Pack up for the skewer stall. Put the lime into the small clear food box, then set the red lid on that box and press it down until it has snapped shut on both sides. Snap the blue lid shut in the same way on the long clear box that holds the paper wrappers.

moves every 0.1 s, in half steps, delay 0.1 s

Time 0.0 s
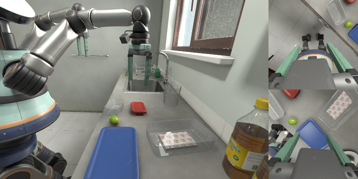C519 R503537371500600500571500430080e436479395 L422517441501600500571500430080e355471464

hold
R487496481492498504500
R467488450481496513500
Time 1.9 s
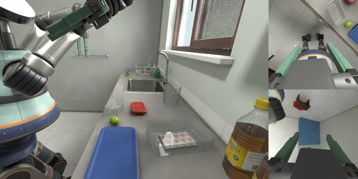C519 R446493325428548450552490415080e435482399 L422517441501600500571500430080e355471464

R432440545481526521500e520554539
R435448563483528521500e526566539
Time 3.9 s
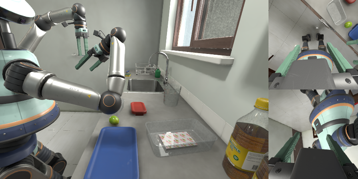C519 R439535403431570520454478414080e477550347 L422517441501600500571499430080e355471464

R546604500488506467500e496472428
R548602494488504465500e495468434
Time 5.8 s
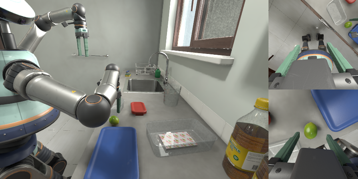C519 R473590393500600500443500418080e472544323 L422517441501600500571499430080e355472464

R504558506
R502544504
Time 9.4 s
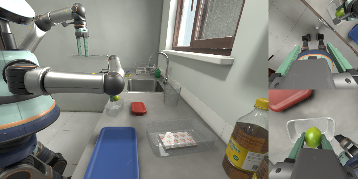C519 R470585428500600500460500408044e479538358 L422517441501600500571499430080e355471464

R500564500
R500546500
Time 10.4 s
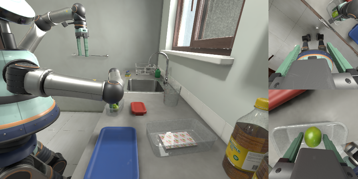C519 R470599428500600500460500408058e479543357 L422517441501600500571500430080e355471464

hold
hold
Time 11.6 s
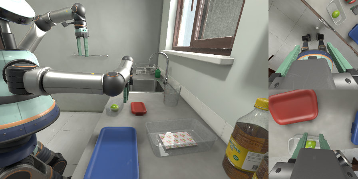C519 R494582422499600497487497401034e480535356 L422517441501600500571500430080e355471464

R579540482498470500500
R554544489498476498500
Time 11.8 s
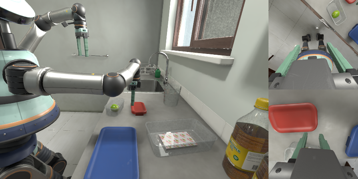C519 R504586420499600496498496400034e479536357 L422517441501600500571499430080e355471464

R530542495498484498500
R512526499
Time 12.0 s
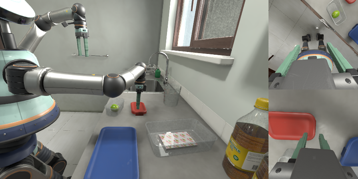C519 R509591419500600495506495400034e479537358 L422517441501600500571500430080e355471464

R504508500500498498500
R500500500
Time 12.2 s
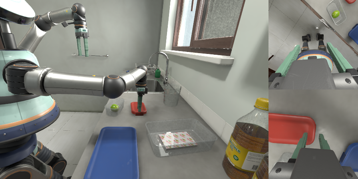C519 R510593419500600494508494400034e479538358 L422517441501600500571499430080e355471464

hold
hold
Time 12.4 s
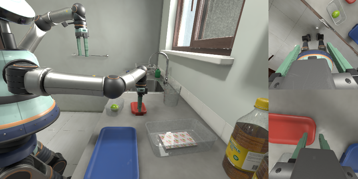C519 R509593419501600494509494401034e479538358 L422517441501600500571499430080e355471464

R500504500
R500508500
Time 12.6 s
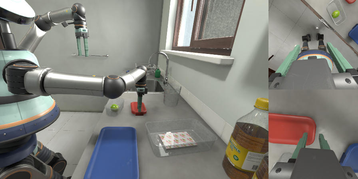C519 R509593419501600494508494401034e479538358 L422517441501600500571500430080e355471464

R500512498
R500512498
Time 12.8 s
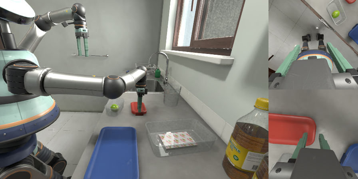C519 R509594419501600494508494401034e479538358 L422517441501600500571500430080e355471464

R500512500
R500512500
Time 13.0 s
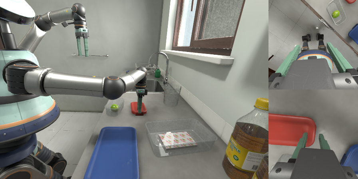C519 R510595419501600494508494401034e479539358 L422517441501600500571500430080e355471464

R500500500
hold
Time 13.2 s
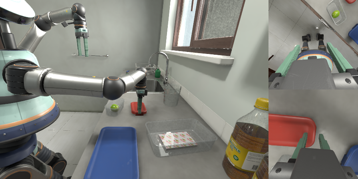C519 R510595419501600495508495400034e479539358 L422517441501600500571499430080e355471464

hold
hold
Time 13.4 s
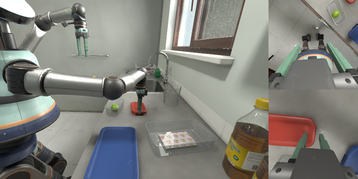C519 R510595419501600494508494401034e479539358 L422517441501600500571500430080e355471464

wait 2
R500500500500500500466
hold
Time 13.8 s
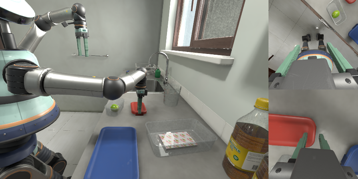C519 R510595419501600494508494401034e479539358 L422517441501600500571500430080e355471464

hold
hold
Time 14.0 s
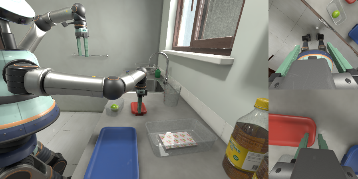C519 R509595419501600494508494401018e479539358 L422517441501600500571500430080e355471464

hold
hold
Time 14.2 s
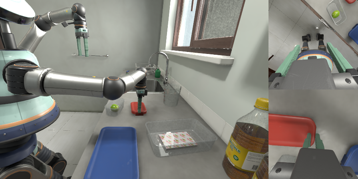C519 R509595419501600494508494401011e479539358 L422517441501600500571500430080e355471464

hold
R500478500502502500500
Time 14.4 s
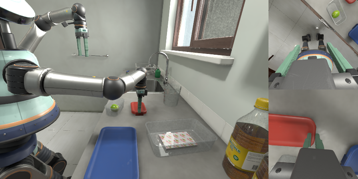C519 R509595419501600494508494401011e479539358 L422517441501600500571500430080e355471464

R496448500504506498500
R482422499506510496500
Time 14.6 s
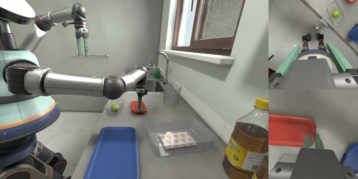C519 R509590419501600496506496400011e479537357 L422517441501600500571500430080e355471464

R464410494508514496500
R439424487508516496500
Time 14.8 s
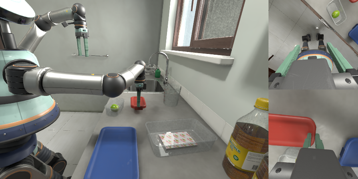C519 R505581418503600499501499400011e480534353 L422517441501600500571500430080e355471464

R415448480508518494500
R399474475508518494500
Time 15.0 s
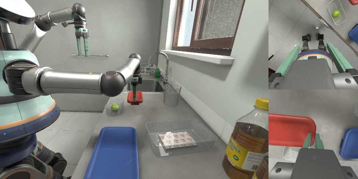C519 R497575416506600502495502400011e480532348 L422517441501600500571500430080e355471464

R395490475508518494500
R393502475508518494500
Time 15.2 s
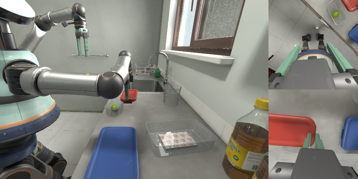C519 R485573413509599505488506401011e479532342 L422517441501600500571500430080e355471464

R395506475508518494500
R409510478506514496500
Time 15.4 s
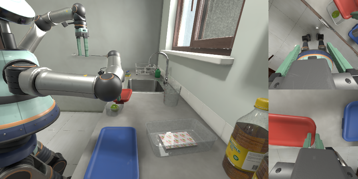C519 R474574411513599507482509402011e479533339 L422517441501600500571500430080e355471464

R427514484504512498500
R453512490
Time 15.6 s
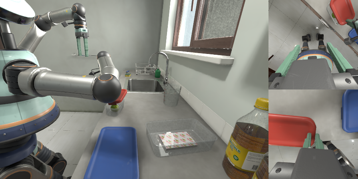C519 R465575409514599508477511403011e478533338 L422517441501600500571500430080e355471464

R482506497502502500500
hold
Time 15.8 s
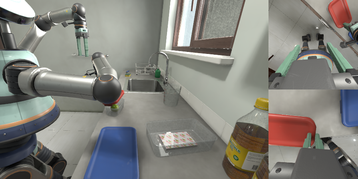C519 R463576408514599509476512404011e478533338 L422517441501600500571500430080e355471464

hold
R502520502
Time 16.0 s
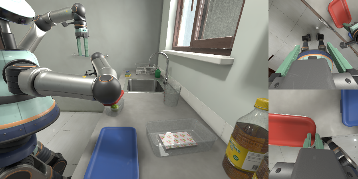C519 R463576408514599509476512404011e478533338 L422517441501600500571500430080e355471464

R504538504
R504538504
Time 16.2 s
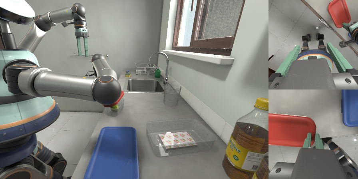C519 R463580409514599509476512404011e478535338 L422517441501600500571500430080e355471464

R504526502
R502512506
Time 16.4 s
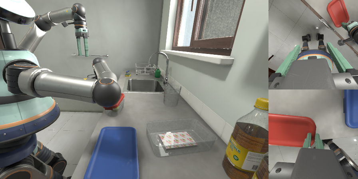C519 R464583409514599509477512404011e478536338 L422517441501600500571500430080e355471464

R502504508
R502500508
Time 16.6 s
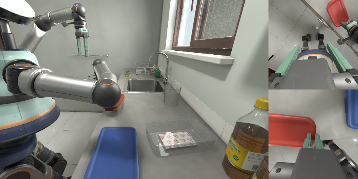C519 R464583410514599509476512404011e478537338 L422517441501600500571500430080e355471464

R504500508498500500500
R504500506494500502500
